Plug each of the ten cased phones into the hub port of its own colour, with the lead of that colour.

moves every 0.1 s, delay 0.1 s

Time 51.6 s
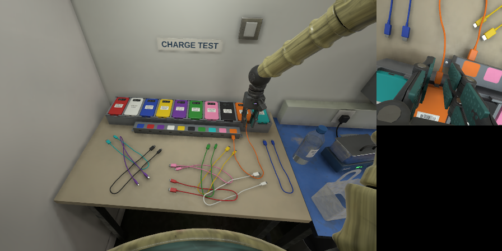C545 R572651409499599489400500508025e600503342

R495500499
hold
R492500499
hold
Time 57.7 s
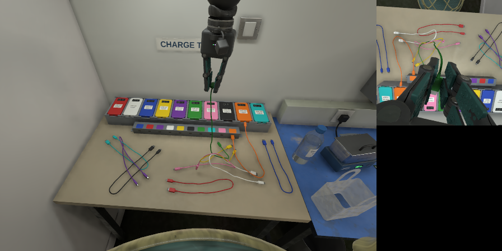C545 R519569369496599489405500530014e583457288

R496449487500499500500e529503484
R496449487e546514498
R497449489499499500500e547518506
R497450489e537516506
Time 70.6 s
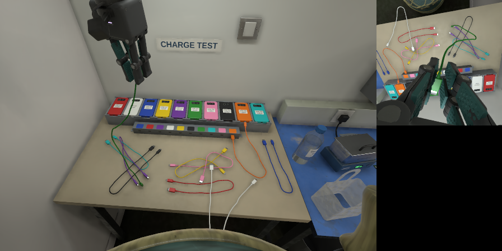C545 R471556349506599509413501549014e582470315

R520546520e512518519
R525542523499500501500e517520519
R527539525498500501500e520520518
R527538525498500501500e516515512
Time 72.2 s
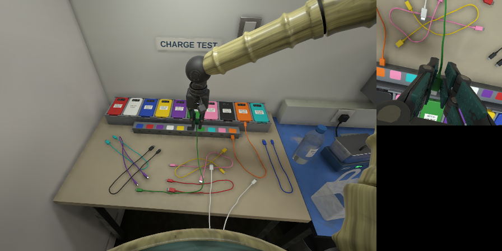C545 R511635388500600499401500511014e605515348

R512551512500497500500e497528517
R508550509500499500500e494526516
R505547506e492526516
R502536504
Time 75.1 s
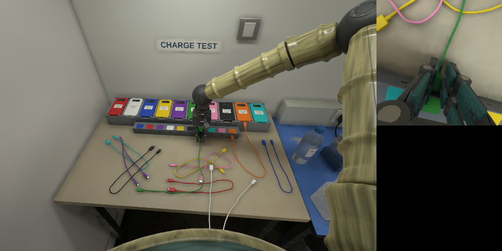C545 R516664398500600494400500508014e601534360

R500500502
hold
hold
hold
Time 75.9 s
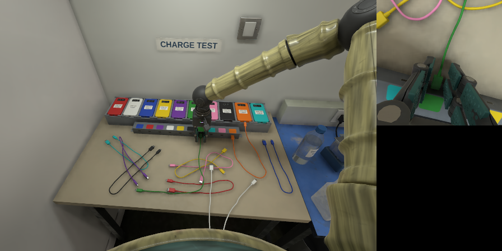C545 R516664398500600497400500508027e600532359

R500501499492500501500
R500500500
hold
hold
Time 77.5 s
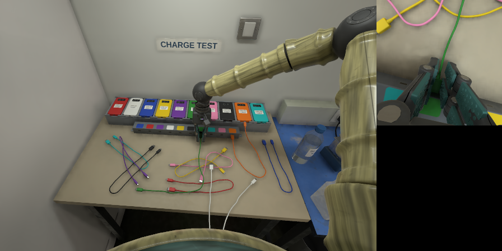C545 R516664399499599484400500508014e602538361

R500501501504500500512
R500500501
R500500501
hold
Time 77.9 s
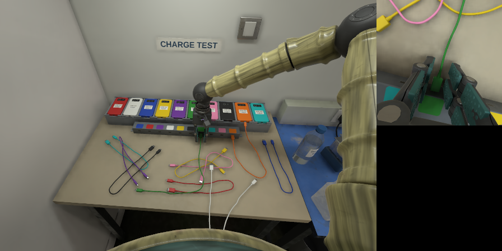C545 R516664398499599487400500508026e602536359

hold
hold
hold
R500491500
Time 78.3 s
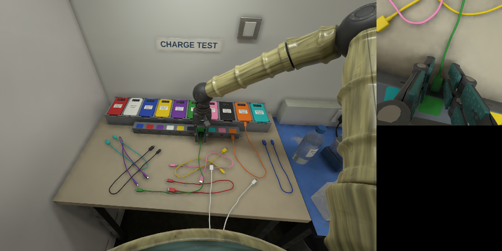C545 R516664398499599488400500508026e602536359

R499481500
R499467500e508485491
R498458498500497500533e510482488
R491458490500491500500e505481490
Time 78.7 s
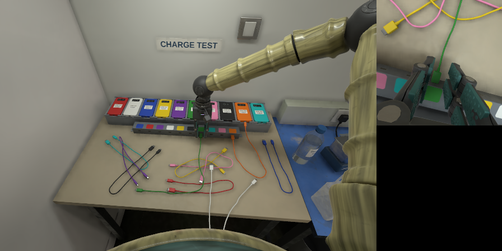C545 R516654398499599488400500507026e603532357

R482466481499486500500
R472481472499481500500
R467498465499478500500e477495507
R464505463500476500500e473499510
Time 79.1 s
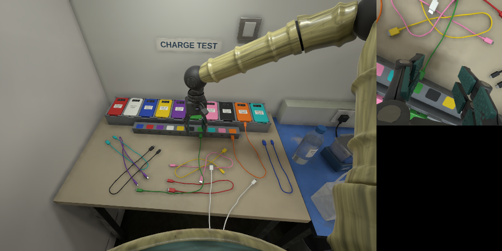C545 R505643386502599488402500479060e599524356

R465507463500474500500e470501511
R465507462499472500500e468501511
R465507462499471500500e466502511
R464506462500471500500e464502511
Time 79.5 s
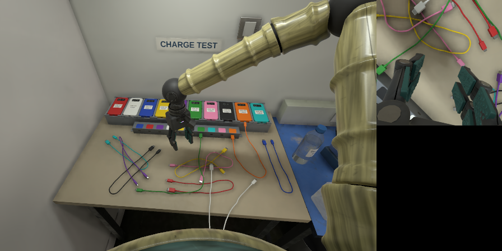C545 R491645372507599490416500446059e589524359

R464507462500472501500e462503510
R465507462499473501500e461502508
R465507463499473500500e459505508
R465508463500475500500e457505507
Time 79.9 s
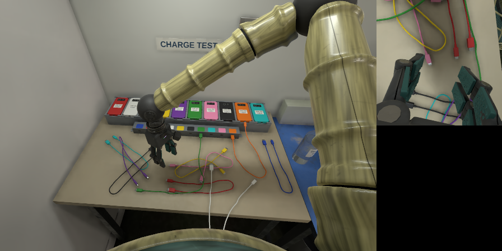C545 R476648355510599493446500416060e572524363

R465509463500477501500e455505505
R467511465500481501500e457508504
R470513468499485500500
R478512476499490500500
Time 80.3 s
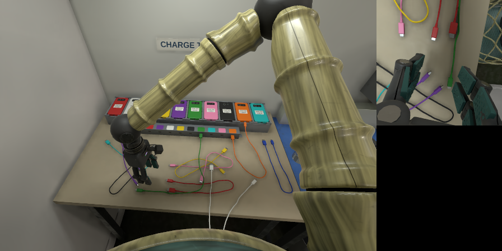C545 R461653340512599497476500403059e552527366

R485508484500494501500
R493504492
hold
hold
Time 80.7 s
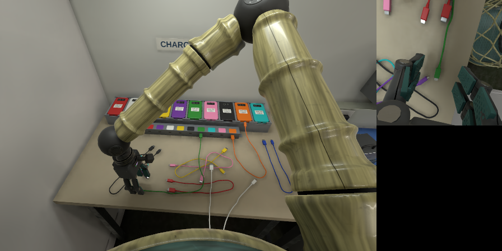C545 R456656334512599498484500401060e541529366

R500500500
hold
R500504499500499500462
R501510499e498508503
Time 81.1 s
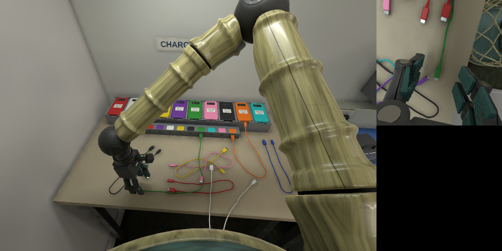C545 R456656334511599498484500401059e541529366

R502515499500498500500e497512504
R502519499500497500500e494513504
R501520499500497500500e492512503
R501518499e494511503
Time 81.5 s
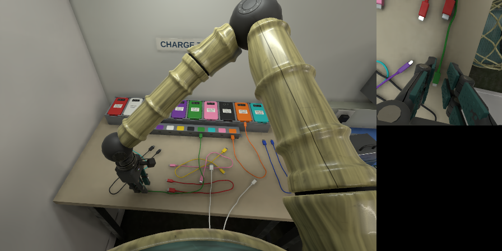C545 R456664333512599498488500401021e539535368

R500514500
R500509500
R500505500
R500502500
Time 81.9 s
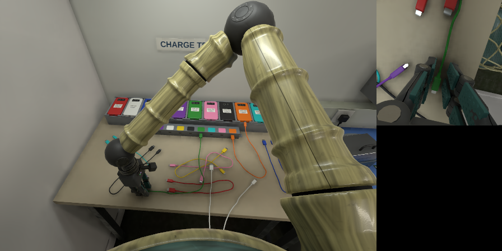C545 R456668333511599498488500401022e537537368

R500502500500500500490
R500502500500500499490
R500502500500500499482
hold
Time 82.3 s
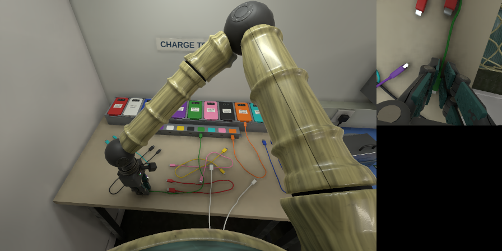C545 R456669333512599498488500401012e537537369

hold
hold
hold
hold
R501494502
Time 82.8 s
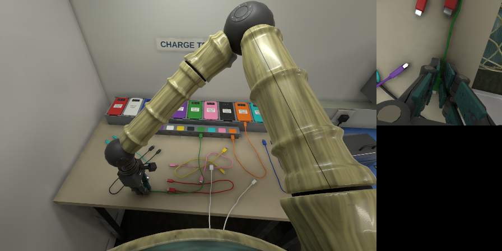C545 R456669333512599498489500401011e537537369

R503484504500501500500e511490498
R505470508500505500500e520482496
R508461511500509500500e527477494
R513460519500514500500e535477494
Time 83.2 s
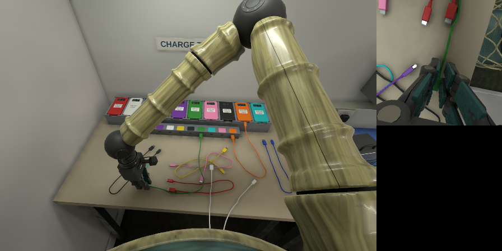C545 R458657336511599498481500402011e545530367

R519466527500518500500e540481494
R525479534500522500500e541488495
R529491539500524500500e540496496
R529497542500526500500e538498496
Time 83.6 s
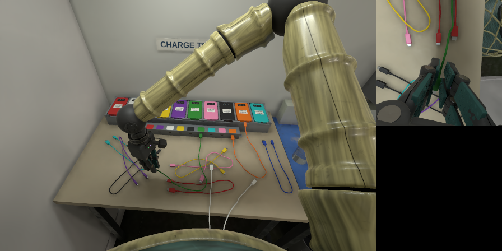C545 R469647351510599494452500412011e563524364

R529500541500527499500e535502497
R530501541500528499500e533502496
R530500541501528500500e532501495
R530500541501529500500e530501494
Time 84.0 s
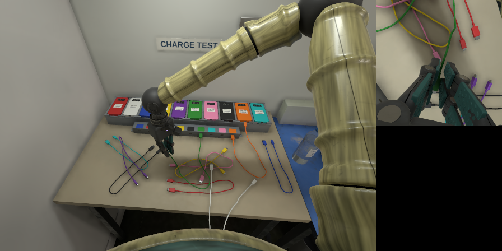C545 R482647369506599490420499440011e579525362

R530500541501528499500e528501494
R529500541501527499500e525503495
R529500541501526500500e523503495
R529501541501523500500e521504495
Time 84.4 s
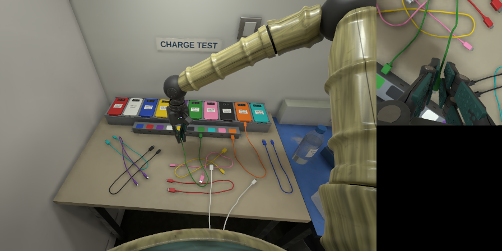C545 R495647387502599488402499478011e590527360

R529501541501521500500e517505496
R525505540501518500500e512508499
R520509537501514499500e506512503
R512512528501508499500e500512505
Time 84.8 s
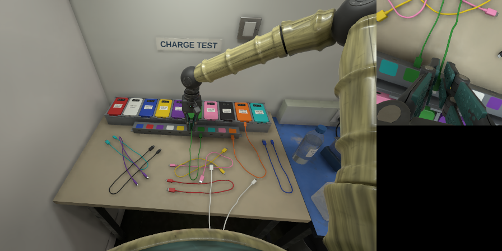C545 R505649402499599489400500503011e595529359

R505512518e496509505
R501507510
R499502506500500500500
R499500503
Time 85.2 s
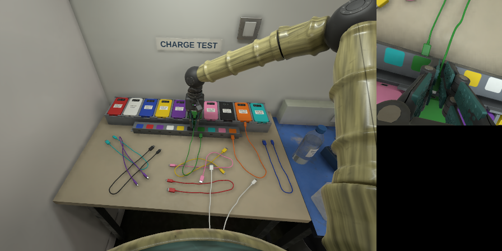C545 R508653410499599489400500508011e595534361

hold
hold
hold
R500499500
R500499502
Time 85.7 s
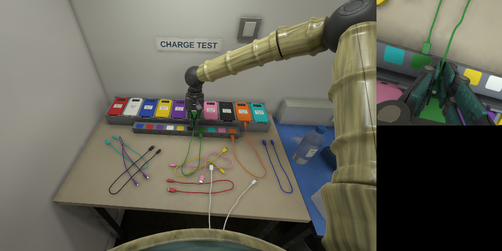C545 R508653411499599489400500508011e595534361

hold
R499500502
R499500504
R500500505
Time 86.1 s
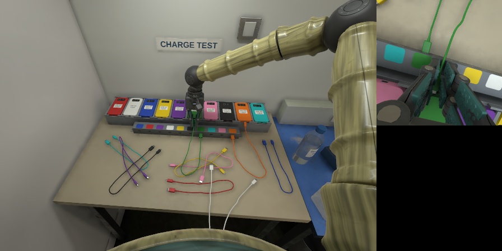C545 R508653412499599489400500508011e594534362

R500500505
R500499505
hold
hold
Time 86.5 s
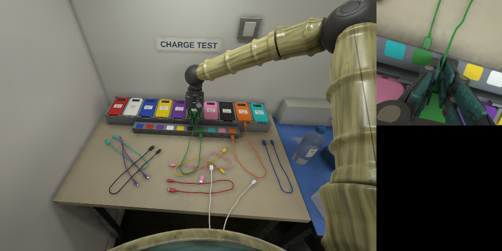C545 R508653413499599488400500508011e593535362

R500500503
R500499505
R500499506
hold
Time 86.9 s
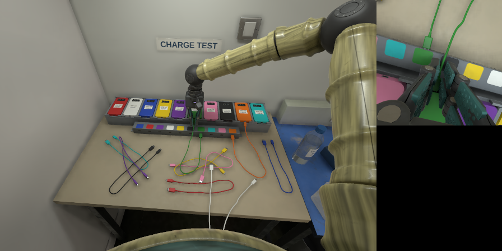C545 R508653414499599487400500508011e593535363

R500500504
R500500502502500500515
hold
hold
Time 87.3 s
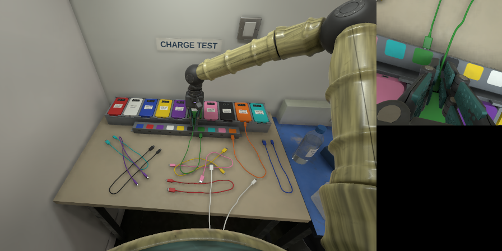C545 R508653414499599488400500508019e593534362

hold
hold
hold
R499491500
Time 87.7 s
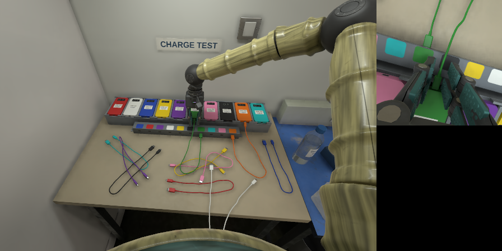C545 R508653414499599489400500508024e593534362

R501482498e506493495
R507474492e515487490
R515473484500502500534e523484485
R525483475500509500500
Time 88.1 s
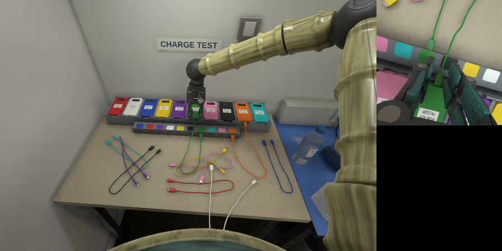C545 R510645412499599489400500508026e597531360

R532497468499515500500
R535503465499520500500e537490477
R535505465499523500500e538493476
R533510465499524500500e535495477
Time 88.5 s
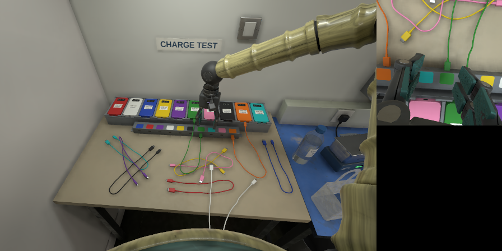C545 R526643396495599489407500537060e615524347

R532515467499524500500e531497478
R528521471499521500500e525501483
R524524476500516499500e519504488
R518521482500510499500
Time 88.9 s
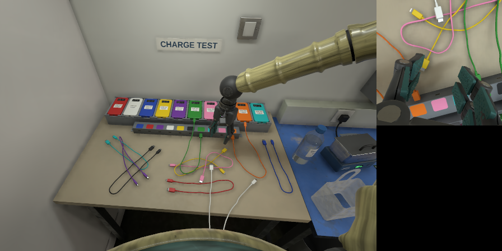C545 R538652383492599491423499564060e626524340

R511515488499505500500
R505507494499502500500
hold
hold
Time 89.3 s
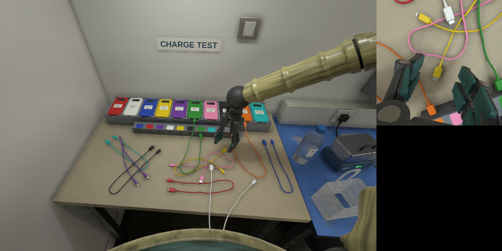C545 R541656380492599491426500567060e629525339

hold
hold
R498508499496502504465
R497517499493504507500
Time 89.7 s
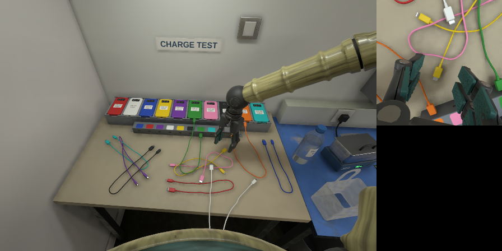C545 R541657380489599489427500568058e630527339

R498524499492504507500
R498524500494503506500e508527506
R498518499497501504500
R499511499
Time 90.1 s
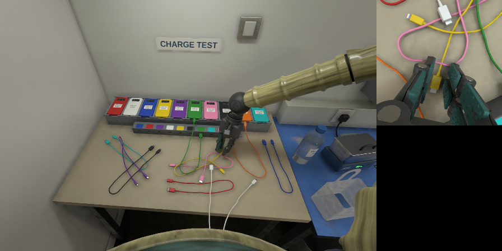C545 R540666380481596481430500571025e632536341

hold
hold
R500502499
R500502499500500500475
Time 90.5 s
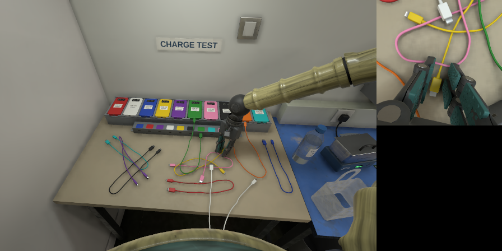C545 R540667380480596481430500571025e632538342

hold
hold
hold
hold
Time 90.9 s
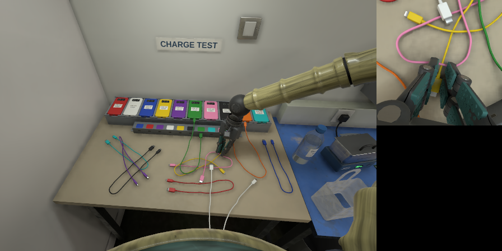C545 R540667380480596481430499571014e632538342

hold
R503494499500501499500
R508486498501502498500
R518479498505505494500e508479484
R527477497509508489500e507469480
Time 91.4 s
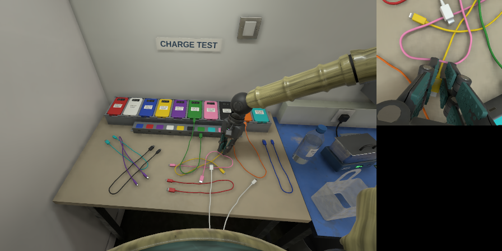C545 R544663379483597485433500574014e634533338

R533480496511510486500
R535483496512512484500
R538484496512512483500e487461485
R540483496510512483500e488467486
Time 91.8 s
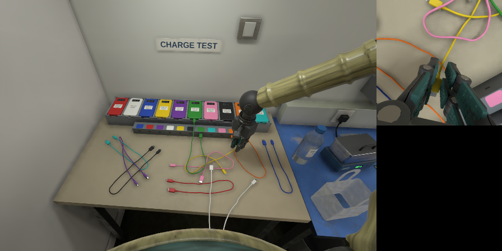C545 R557656378500600501444499583014e634521331

R543482495507509487500e501474479
R545482495504505491500e515484472
R544483494e525493466
R540484494500501498500e527497465
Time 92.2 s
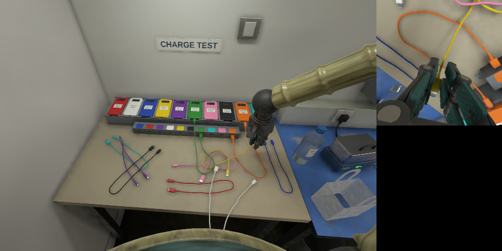C545 R578648375516598509453500588014e640510317

R530488495e521499472
R520492497e513499482
R510496499e505499492
Re501499498
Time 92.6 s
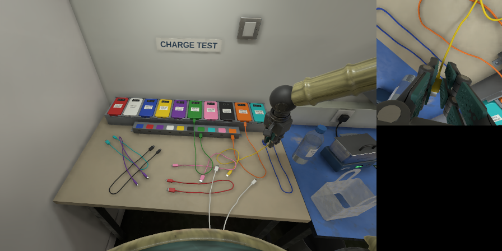C545 R588645374517598509454500589014e646510309

hold
hold
R499489499
R499478500
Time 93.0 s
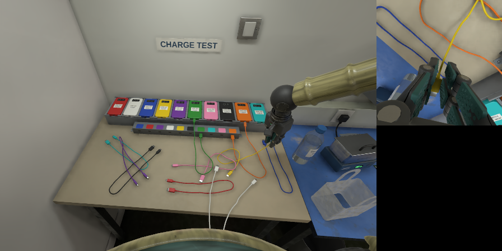C545 R588643374517598509454500589014e646509307

R499465500e503487480
R498455500e505485474
R496448500500499500500e503484473
R493448501499496500500e502485475
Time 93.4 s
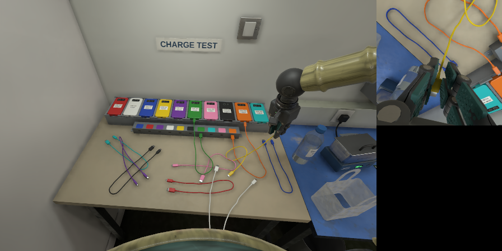C545 R587625374517598510453499588014e648503296

R491454501498491502500e505492478
R490461501497486503500e509500482
R490465501497482503500e522522487
R487462502496478504500e534545494
